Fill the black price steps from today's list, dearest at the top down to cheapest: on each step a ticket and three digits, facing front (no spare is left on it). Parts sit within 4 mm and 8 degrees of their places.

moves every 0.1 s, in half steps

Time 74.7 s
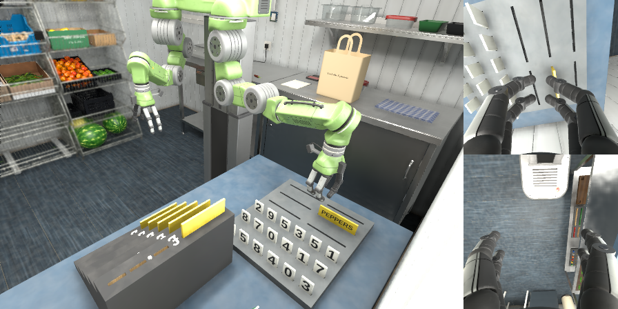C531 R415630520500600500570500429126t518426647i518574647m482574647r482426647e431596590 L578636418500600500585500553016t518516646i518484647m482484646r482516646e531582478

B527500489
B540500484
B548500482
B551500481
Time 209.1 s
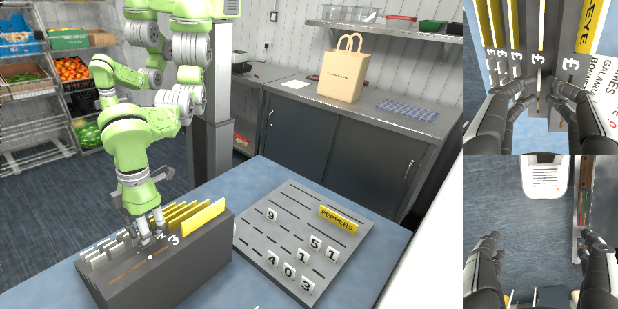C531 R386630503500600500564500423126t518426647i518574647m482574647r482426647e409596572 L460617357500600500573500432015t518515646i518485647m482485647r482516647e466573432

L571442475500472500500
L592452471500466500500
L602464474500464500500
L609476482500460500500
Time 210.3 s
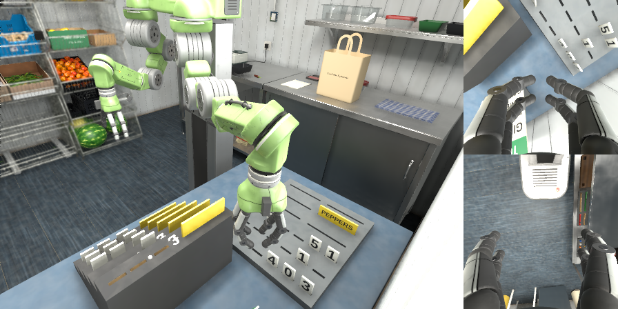C531 R387630503500600500564500423126t518426647i518574647m482574647r482426647e409596572 L524615353500600500599500513016t518516646i518484646m482484647r482516646e497564424

L591552539500456500500
L586556543498458499500
L582560545498458499500
L577564548498458499500
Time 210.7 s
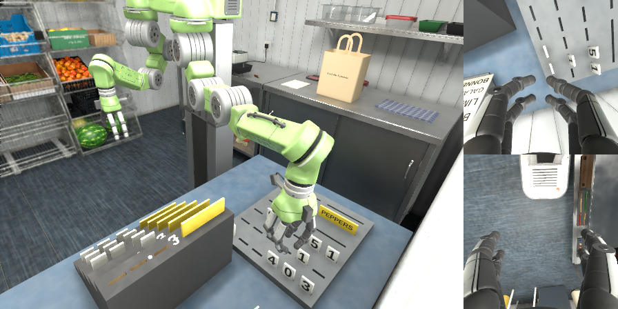C531 R387630503500600500564500423126t518426647i518574647m482574647r482426647e409596572 L542627361499600500590500543016t518516646i518484646m482484647r482516646e506570429

L573566550500462500500
L564566551500466500500e529542525
L554562548500470497500
L540552540500476497500
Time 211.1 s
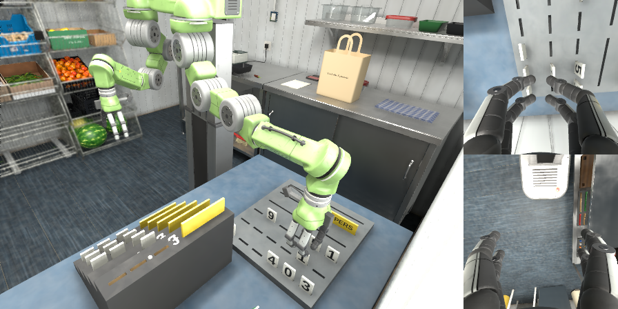C531 R387630503500600500564500423126t518426647i518574647m482574647r482426647e409596572 L556641371500600500576500565016t518516646i518484646m482484647r482516646e512579435

L526540528500484500500
L516528518500490500500
L508520512
L502510507
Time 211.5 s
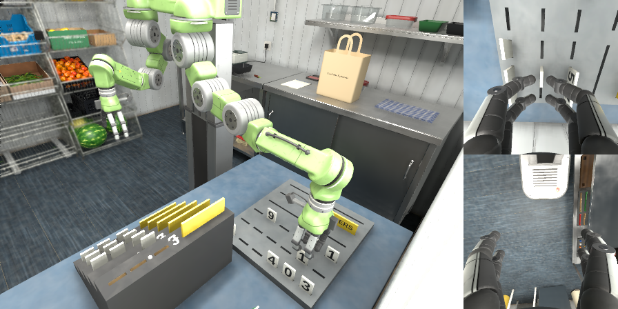C531 R387630503500600500564500423126t518426647i518574647m482574647r482426647e409596572 L560648375499600500570500572016t518516646i518484646m482484647r482516646e514582437

hold
hold
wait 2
L500498503
L500506503
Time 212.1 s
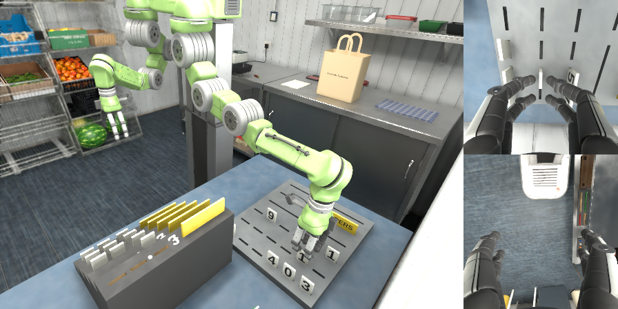C531 R387630503500600500564500423126t518426647i518574647m482574647r482426647e409596572 L560649376500600500570500571016t518516646i518484646m482484647r482516646e514582437

L499520502
L499526502t500498500i500502500m500503499r500498500
L499526502t500494498i500509497m500510496r500491497
L500518503t500498499i500503499m500504499r500497499
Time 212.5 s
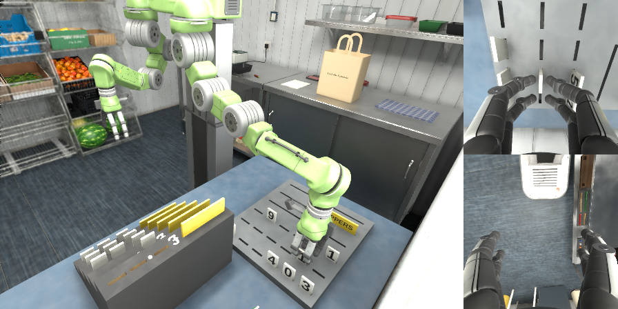C531 R387630503500600500564500423126t518426647i518574647m482574647r482426647e409596572 L561654375500600500570500571012t518514646i518486646m482487646r482514646e514583437

Lt500494498i500510497m500510497r500490497
Lt500502501i500497502m500495502r500503502
L498498503t500501502i500499502m500498502r500501502
Lt500503501i500496502m500500502r500499502
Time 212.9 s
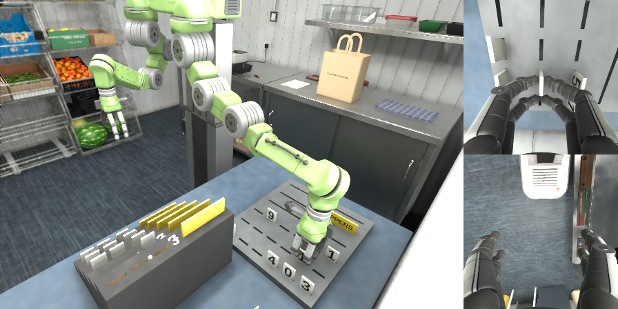C531 R387630503500600500564500423126t518426647i518574647m482574647r482426647e409596572 L561655376500600500570500571008t518513646i518489646m482489646r482511646e514584437

hold
Lm500505500r500495500
Lt500501500i500499500m500505500r500495500
Lt500496499i500507498m500505498r500494498
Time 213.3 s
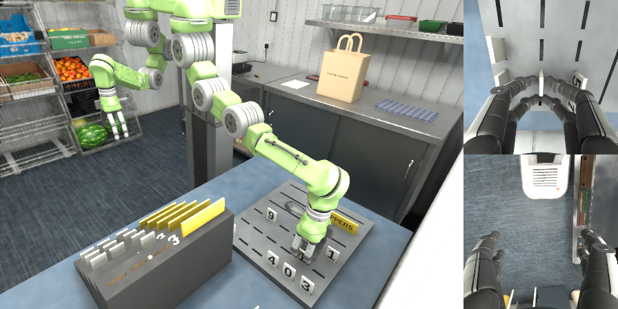C531 R387630503500600500564500423126t518426647i518574647m482574647r482426647e409596572 L560655375500600500570500571011t518514646i518487647m482493647r482507647e514584437

Lt500489496i500517493m500514492r500485492
Lt500496500i500505500m500503499r500497499
Lt500501501i500499501m500501500
Lt500495498i500508496m500511495r500489495
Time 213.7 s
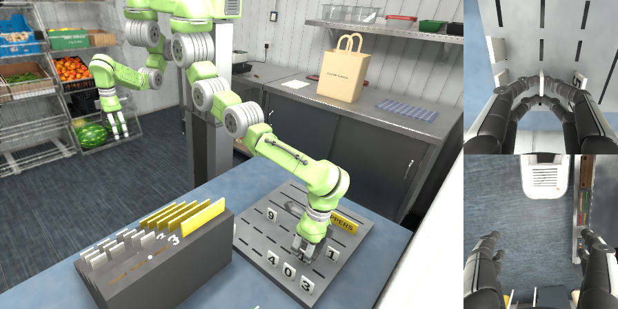C531 R387630503500600500564500423126t518426647i518574647m482574647r482426647e409596572 L560655376500600500570500571004t518511646i518491646m482493647r482506647e514584437

Lt500488494i500519490m500521489r500479489
Lt500484492i500523487m500526485r500474485
Lr500475485
Lt500484492r500475485
hold
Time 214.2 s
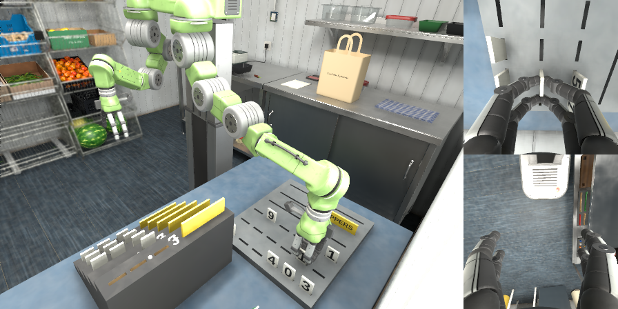C531 R387630503500600500564500423126t518426647i518574647m482574647r482426647e409596572 L560655376500600500570500571000t518510645i518493645m482495646r482505646e514584437

hold
hold
L499492502
L499484502
L500480503
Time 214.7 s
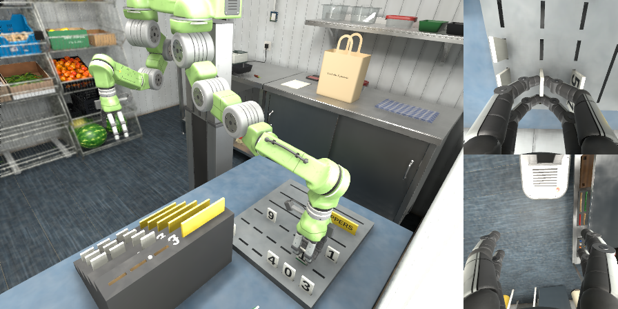C531 R387630503500600500564500423126t518426647i518574647m482574647r482426647e409596572 L560654375500600500570500571000t518510645i518493645m482495646r482505646e514583437

L499482504
L499482504
L499480502
L499476502
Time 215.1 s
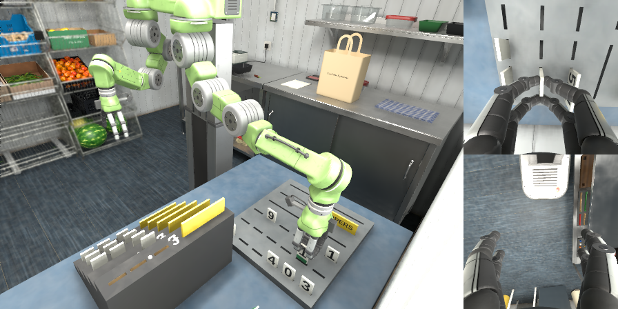C531 R387630503500600500564500423126t518426647i518574647m482574647r482426647e409596572 L560650376500600500570500571000t518510645i518493645m482495646r482505646e514582437

L499476502
L500484503
hold
hold
hold
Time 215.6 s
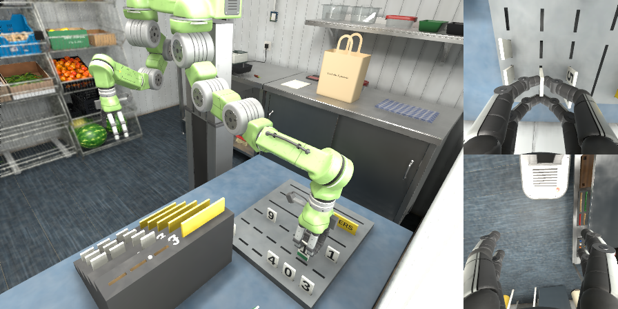C531 R387630503500600500564500423126t518426647i518574647m482574647r482426647e409596572 L561648376500600500570500571000t518510645i518493645m482495646r482505646e514581437

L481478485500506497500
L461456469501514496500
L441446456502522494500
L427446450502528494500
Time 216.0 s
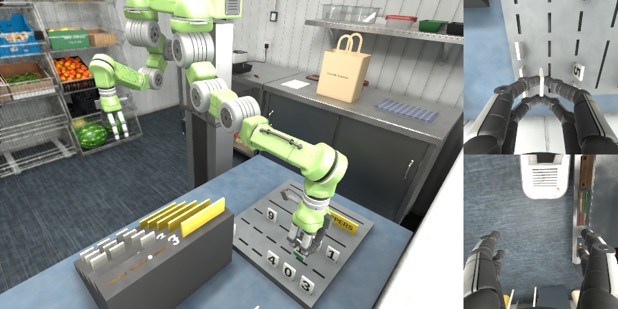C531 R387630503500600500564500423126t518426647i518574647m482574647r482426647e409596572 L554641370503600501576498565000t518510645i518493645m482495646r482505646e510578434

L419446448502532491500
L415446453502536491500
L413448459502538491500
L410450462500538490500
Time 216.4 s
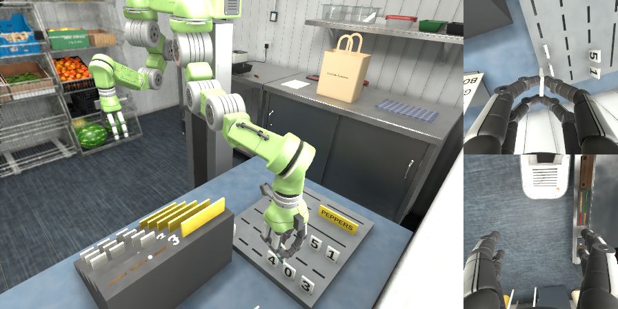C531 R387630503500600500564500423126t518426647i518574647m482574647r482426647e409596572 L536630359509600501590491543000t518510645i518493645m482495646r482505646e499575429

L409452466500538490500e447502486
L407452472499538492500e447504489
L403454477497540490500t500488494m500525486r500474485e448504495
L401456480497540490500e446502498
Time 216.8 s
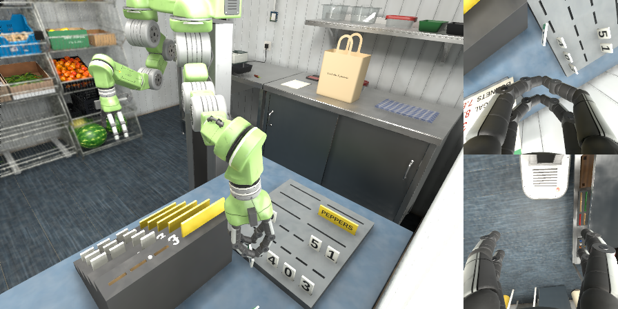C531 R387630503500600500564500423126t518426647i518574647m482574647r482426647e409596572 L517620351517598496597484516000t518507644i518496644m482495646r482505646e488576427

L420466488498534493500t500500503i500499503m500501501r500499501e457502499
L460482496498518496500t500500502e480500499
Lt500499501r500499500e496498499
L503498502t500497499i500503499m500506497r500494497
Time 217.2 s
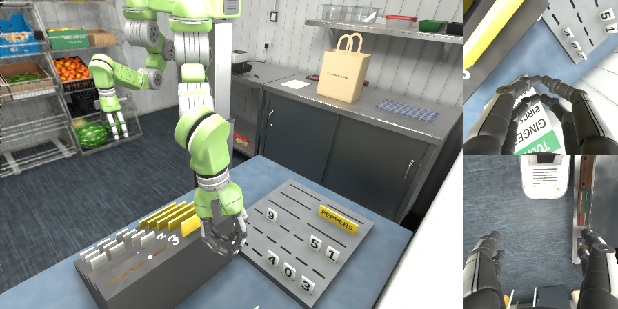C531 R386630503500600500564500423126t518426647i518574647m482574647r482426647e409596572 L506616349520598492598480501000t518508647i518494647m482493648r482506648e482576427

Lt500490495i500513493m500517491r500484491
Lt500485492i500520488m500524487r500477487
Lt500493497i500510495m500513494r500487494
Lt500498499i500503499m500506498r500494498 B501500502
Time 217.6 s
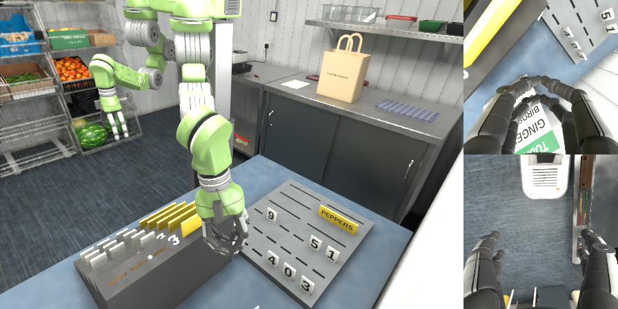C531 R387630503500600500564500423126t518426647i518574647m482574647r482426647e409596572 L506616349520598492598480501000t518506646i518496645m482495647r482505647e482576427

Lt500499499i500502499r500495497 B504499513
Lm500505497r500495497 B510497530
B516496547
B521495559
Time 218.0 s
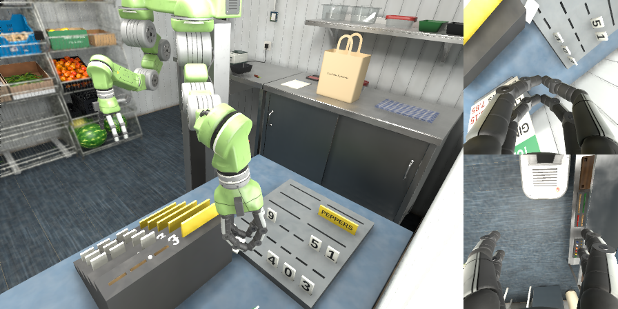C531 R387630497500600500569500428126t518426647i518574647m482574647r482426647e403596566 L518615353520598494598480509000t518508646i518495646m482494647r482506647e487576428

B523495564
Lm500505498 B522495562
Lr500495498 B518495554
B513496540
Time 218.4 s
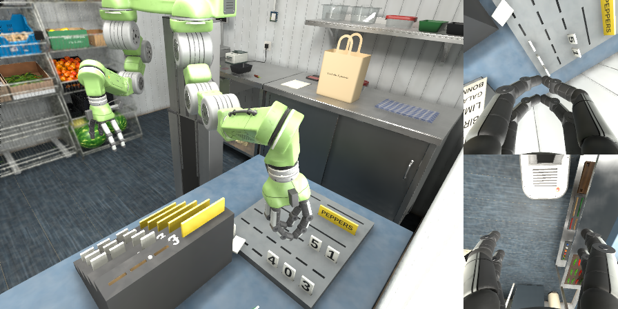C531 R387631480500600500581500442126t518426647i518574647m482574647r482426647e392596552 L542616361521598498594480526000t518508646i518495646m482494646r482506647e499576431

B507498521
hold
Lm500504498
Lr500496498
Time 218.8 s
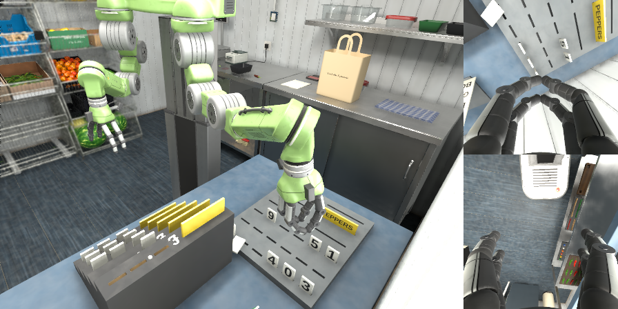C531 R389630478500600500583500445126t518426647i518574647m482574647r482426647e390596550 L548616365521598498593481530000t518508646i518495646m482494646r482506647e502576432

hold
hold
L489514517499494502500
L480530535500488503500
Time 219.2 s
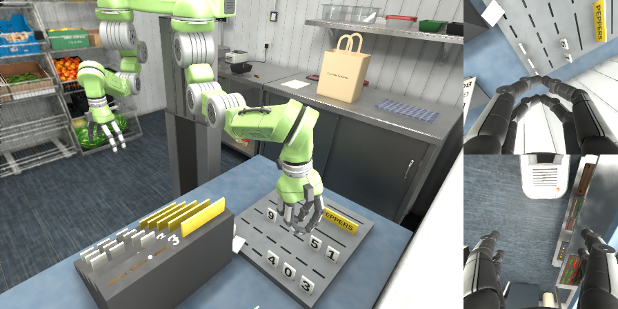C531 R388630477500600500583500445126t518426647i518574647m482574647r482426647e390596549 L547617365521598498593481531000t518508646i518495646m482494646r482506646e501577433

L471544549501478506500
L467548551501470508500
L463552550500466510500
L464552545498464512500
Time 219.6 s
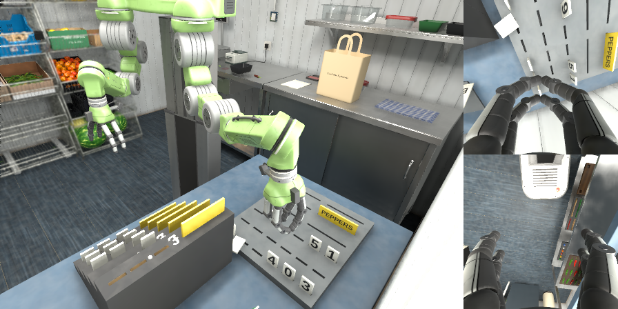C531 R389630478500600500583500445126t518426647i518574647m482574647r482426647e390596550 L540627375516599502586485549000t518508646i518495646m482494646r482506646e497584441

L464552543498464512500r500496498
L465550541498464512500
L462550541497464510500
L460550540497466510500
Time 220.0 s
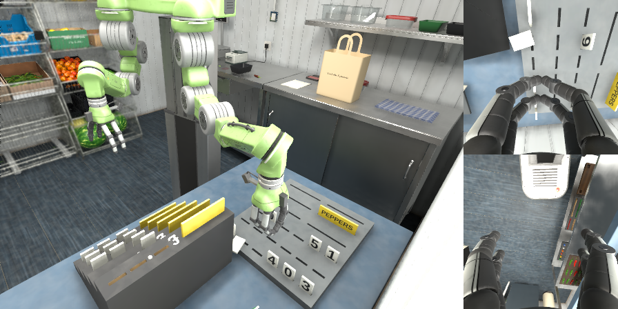C531 R389630477500600500583500445126t518426647i518574647m482574647r482426647e390596549 L532638383507600503571493570000t518508646i518495646m482494646r482506646e493590450

L458552540495466509500
L459552536497468508500m500503498
L464546530498474506500
L471534523498482506500
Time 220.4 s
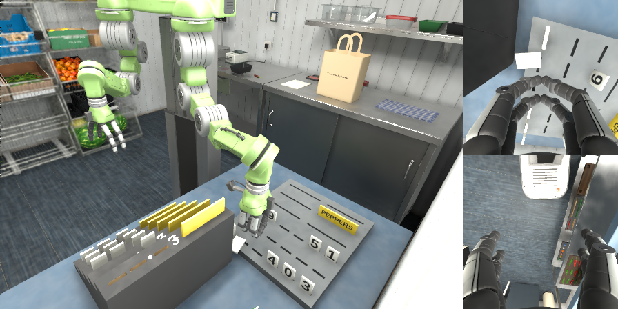C531 R388630478500600500583500445126t518426647i518574647m482574647r482426647e390596549 L524649390502600501553498585000t518508646i518495646m482493646r482506646e489595459

L478524518498490503500r500497498
L484516510499496502500
L491508508
hold
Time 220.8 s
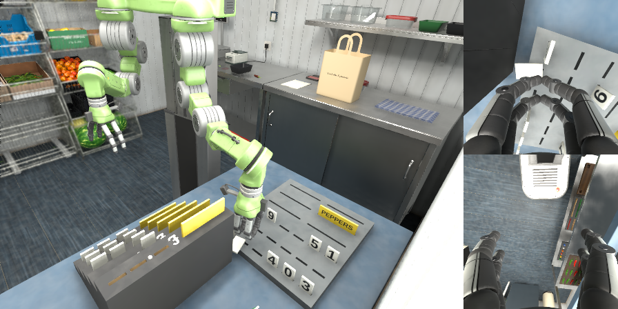C531 R389630477500600500583500445126t518426647i518574647m482574647r482426647e390596549 L520653393500600500549500587000t518508646i518495646m482493646r482506646e487598462

hold
hold
L489514478500498500500
L480530461498496499500
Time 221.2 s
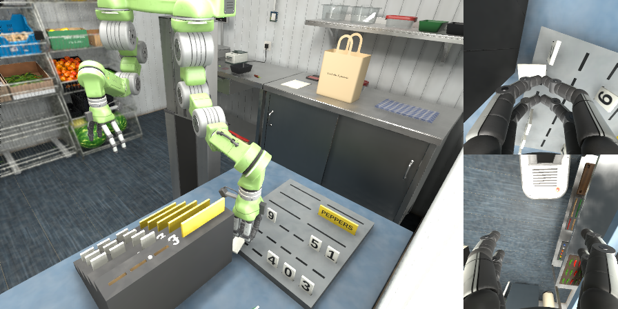C531 R389630478500600500583500445126t518426647i518574647m482574647r482426647e390596549 L519655390500600500548500588000t518508646i518495646m482493646r482506646e487598461

L484530469
L493522489
L494516498
L496512499
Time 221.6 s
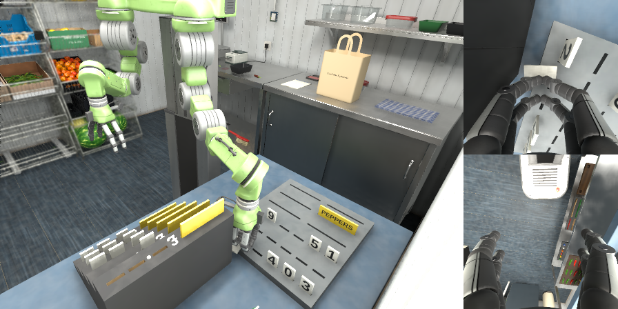C531 R389630478500600500583500445126t518426647i518574647m482574647r482426647e390596549 L518660387500600499548501588000t518509646i518496646m482493646r482506646e487599458

hold
L496504499
Lm500504498r500496498
L496504502m500504499r500496499
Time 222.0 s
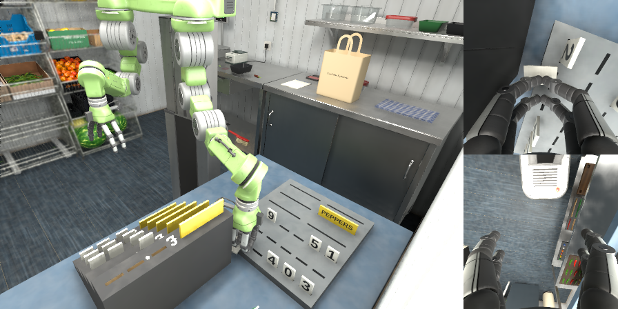C531 R389630478500600500583500445126t518426647i518574647m482574647r482426647e390596549 L518660387500600499548501588000t518508646i518496646m482494645r482506646e487600458

Lt500491496i500510494m500512494r500488494
Lt500485492i500519488m500521488r500479488
Lt500484491i500522486m500523485r500477485
L498502503500500500500t500491495i500513493m500514492r500486492
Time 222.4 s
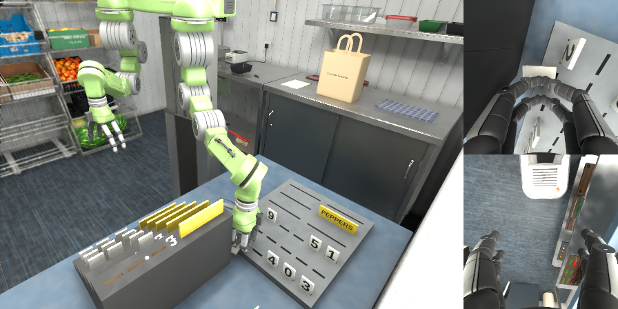C531 R389630478500600500583500445126t518426647i518574647m482574647r482426647e390596549 L517661387500600500548500588000t518507645i518497644m482495644r482505645e487600458

Lt500498499i500502499m500503498r500496498
L505500504t500501500i500499500m500501500r500499500
L512498507500504500500i500499500m500501500r500499500
L520500511500512500500t500494498i500508496m500510496r500490496
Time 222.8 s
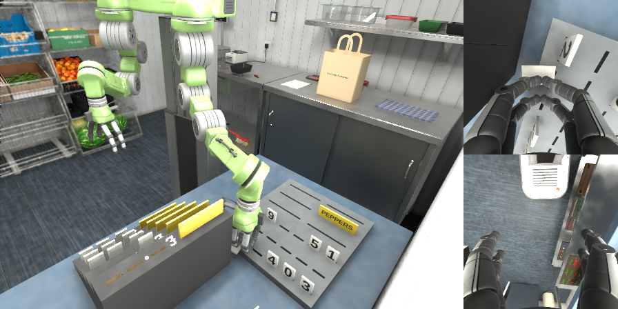C531 R388630477500600500583500445126t518426647i518574647m482574647r482426647e390596549 L519661388500600500549500587000t518508645i518494645m482493645r482506645e487600458

L525500510500520500500t500487494i500519490m500520489r500480489
L523498506500526500500t500484492i500523487m500525486r500476486
L519498505500528500500t500487493i500520489m500522488r500478488
L518498504498530499500t500486493i500521489m500523488r500477488
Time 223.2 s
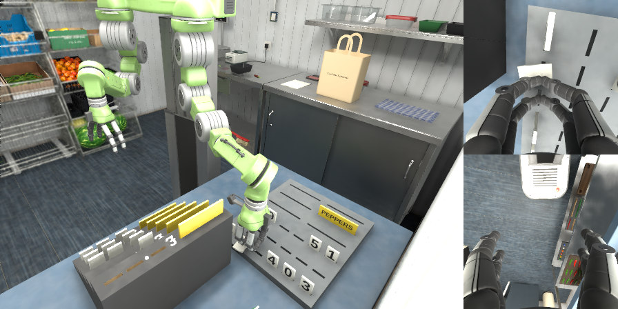C531 R389630477500600500583500445126t518426647i518574647m482574647r482426647e390596549 L524661388499600500565501576000t518506644i518496644m482495645r482505645e489600458

L518498504498530499500t500485493i500522488m500524487r500475487
L516498502501530498500m500525486r500475486
L513498503501530498500t500504502i500498502m500498501r500502501
L514500501498532499500t500499502i500500502m500500501r500500501e505512497
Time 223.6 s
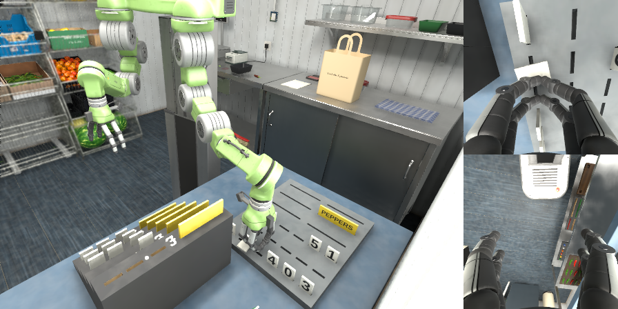C531 R389630477500600500583500445126t518426647i518574647m482574647r482426647e390596549 L527660388500600500580500560000t518507646i518495646m482494646r482506646e491600457

L513500503498530499500m500501501
L513502503500526500500t501500500i500502499m500502499r500498499
L510502503500524500500t501492495i500515493m500515493r500485493
L510504503500522500500t500485491i500524487m500524487r500476487
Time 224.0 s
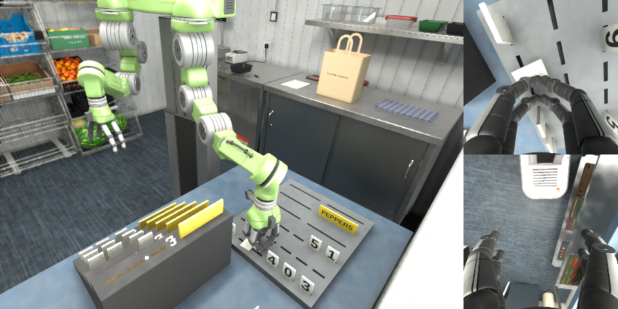C531 R388630478500600500583500445126t518426647i518574647m482574647r482426647e390596549 L530660389500600500590500543000t519506646i518495646m482494646r482505646e492602456

L510502500500520500500t500482491i500527485m500527485r500472485
L506498502500512500500t500482491
L500496503r500474485
L499486502
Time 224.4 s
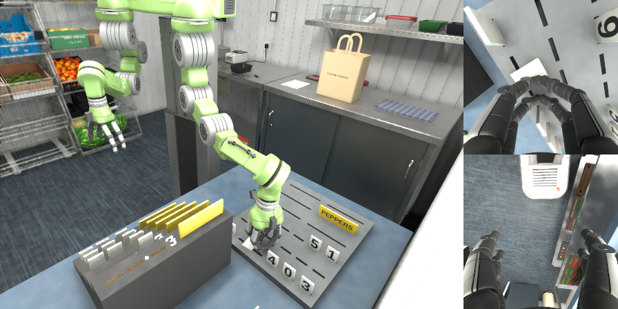C531 R389630477500600500583500445126t518426647i518574647m482574647r482426647e390596549 L531660388500600500593500536000t519506646i518496646m482495646r482504647e493602455

L499474502
L499452504
L499438504
L499452502
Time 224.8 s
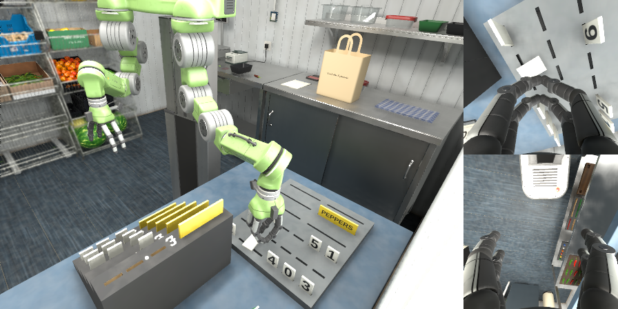C531 R388630478500600500583500445126t518426647i518574647m482574647r482426647e390596549 L531650388500600500593500536000t519506646i518496646m482495646r482504647e493598455

hold
L500498503500502500500
L502498501t500488494i500518490m500519490r500482490
Lt500496498i500508496m500508496r500492496
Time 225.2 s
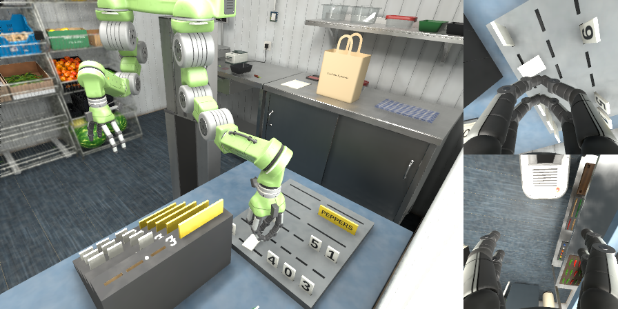C531 R389630477500600500583500445126t518426647i518574647m482574647r482426647e390596549 L531650388500600500594500535000t519506646i518496646m482494646r482505647e493597455

L499496502500498500500t500499499i500504498m500504498r500496498
L498488503503490502500i500503498r500496498
L498478503506480502500
L499478502509470505500t500498498m500504497r500496497
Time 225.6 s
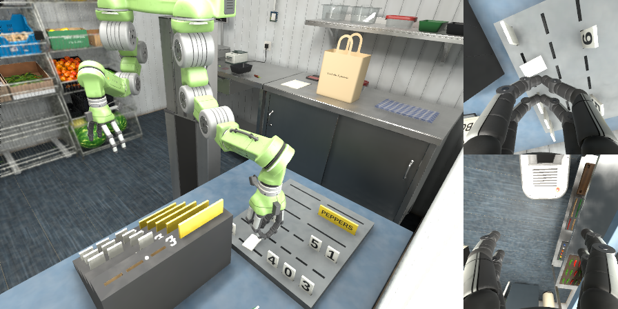C531 R388630478500600500583500445126t518426647i518574647m482574647r482426647e390596549 L531647388499600503590500545000t519507646i518495646m482493647r482506647e494595454

L500486503512462507500m500504498
L502486501514456511500
L498488503516450512500r500496498
L493490505516444515500
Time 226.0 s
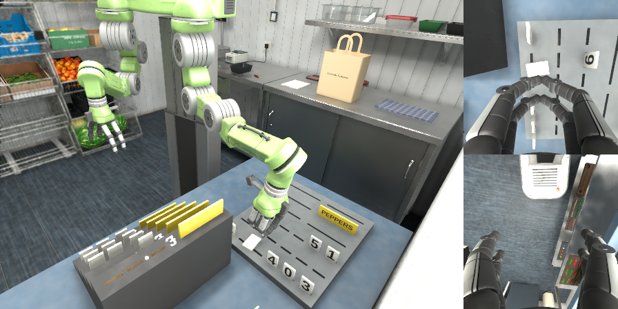C531 R389630477500600500583500445126t518426647i518574647m482574647r482426647e390596549 L530645389488599512569500572000t519508645i518495646m482493646r482506646e498587449

L491494508513442518500e525468484
L491496508512440520500e526488493
L491496508511438522500e526498500
L493494509508438522500m500504498e524502509
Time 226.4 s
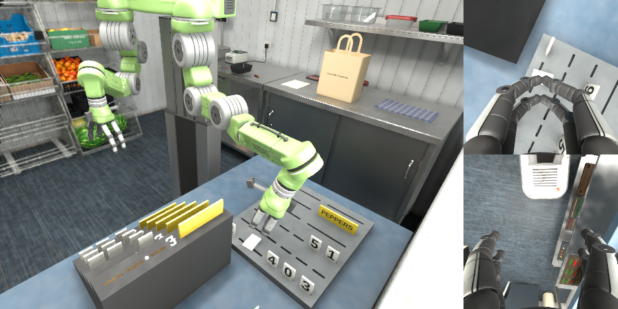C531 R389630477500600500583500445126t518426647i518574647m482574647r482426647e390596549 L528644390468594510531500595000t519508645i518495646m482493646r482506646e503583447

L494492511505440522500e519510518
L494492511501440524500e514510527
L495490509499438524500e510514536
L495490509499438524500e502520542
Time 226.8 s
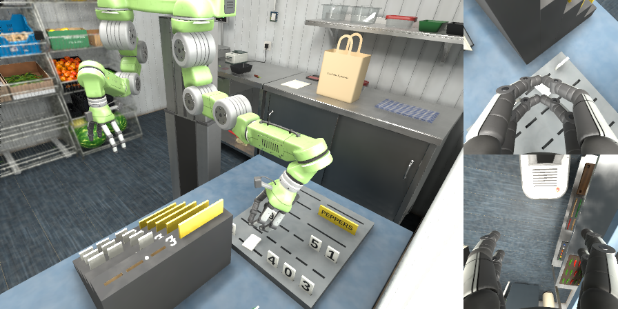C531 R389630477500600500583500445126t518426647i518574647m482574647r482426647e390596549 L526642391452587493487501599000t519508645i518495646m482493646r482506646e506585452

L494490511496440525500r500497499
L491490511493440522500m500503499
L491492511491442521500
L491498511489446520500
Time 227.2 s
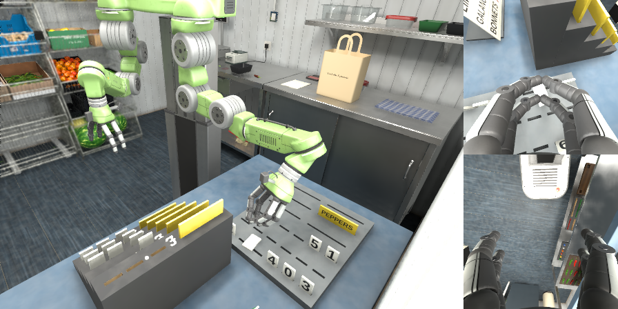C531 R389630478500600500583500445126t518426647i518574647m482574647r482426647e390596549 L525640392447578466446500584000t519508645i518495646m482493646r482506646e502589464

L494506508488450516500
L495512506487456513500
L498512506488462511500
L498514503491474508500
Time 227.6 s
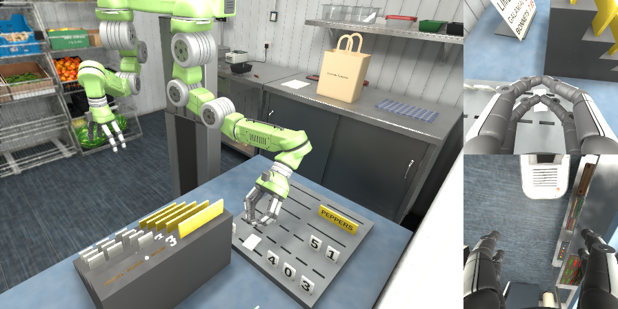C531 R389630478500600500583500445126t518426647i518574647m482574647r482426647e390596549 L524642392454569444423500564000t519508645i518495646m482493646r482506646e494595475

L498516503495484503500
L498514503
Lr500496498
L499500502500500500500
L499498502i500503499
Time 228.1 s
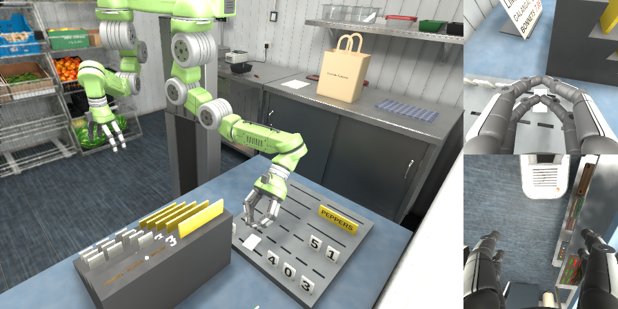C531 R389630478500600500583500445126t518426647i518574647m482574647r482426647e390596549 L524645392456568441420500560000t519508645i518495646m482493646r482506646e491598477

Lr500497499
Lt500505502i500494502m500495502r500506502
Lt500523507i500472508m500473507r500528507
Lt500547507i500457507m500456506r500544506
Lt500554501i500439500m500438499r500562499
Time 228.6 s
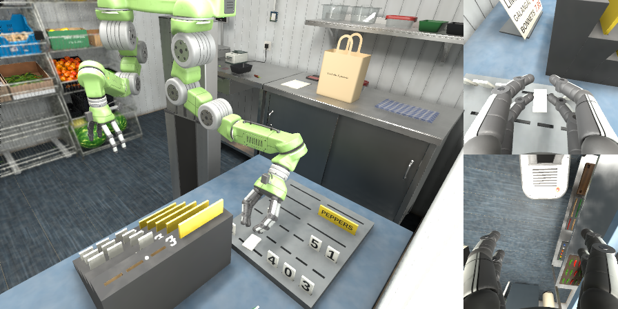C531 R389630478500600500583500445126t518426647i518574647m482574647r482426647e390596549 L524645392456568441420500560041t519530652i518473653m482472652r482528652e491597477

Lt500541496i500455495m500454495
Lt500525493i500469492m500471493r500530493
Lt500513496i500487495r500511496
Li500494497m500496498r500503498
